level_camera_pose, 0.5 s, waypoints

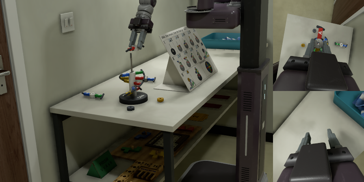R 428 346 2500, -23 80 55, 92 0 39, 60. L -21 300 1651, -29 80 -53, -87 0 48, 30. Base. Camera 1350, -2 29 96, 100 6 0
R607586875477580555592500539060 L495575663471580447413500548030 B500500500

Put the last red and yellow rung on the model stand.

L492576664472582449413500548000
